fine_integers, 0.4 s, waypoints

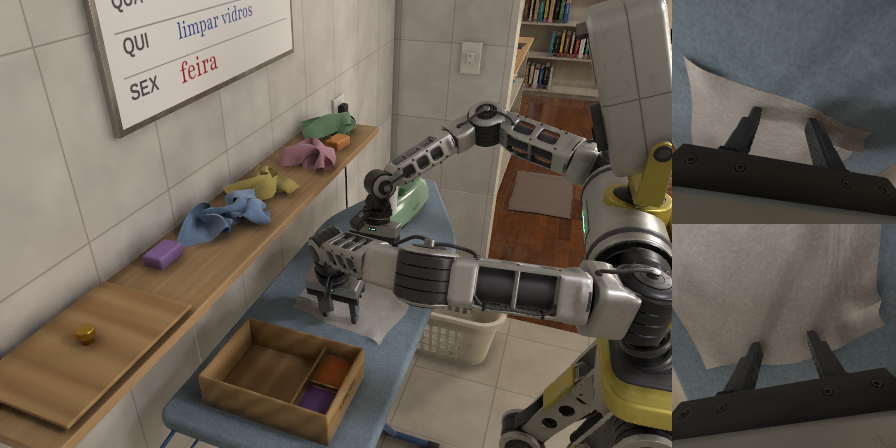R 532 -118 895, 1 24 -97, 100 -6 0, 56. L 548 64 895, -2 -24 -97, 100 -6 0, 56. Base. Camera 236 941 1653, 30 -81 -50, -94 -33 -2
53167,-11835,89455,-21580,-20253,-2678,5599,54844,6373,89455,21581,20270,-2687,5564,0,0,0

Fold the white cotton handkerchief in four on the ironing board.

53176,-11832,88955,-21609,-20329,-2697,5070,54845,6382,88958,21606,20306,-2622,5193,1,0,0
